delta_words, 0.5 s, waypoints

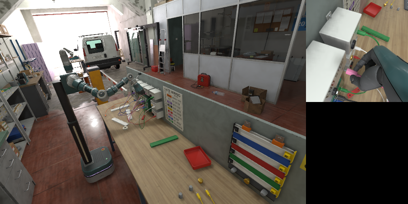R -160 592 1448, 29 88 37, 46 21 -86, 2, tips 16 35 124, 16 60 124, 7 45 62, -10 43 56, -22 42 51. Base. Camera 1763, -5 44 90, 99 11 0

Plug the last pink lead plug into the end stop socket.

R left 1 up 1 near 1 tipaway 0 close 2t501507498i501493498m500500500r500500500l501499500 B501500500
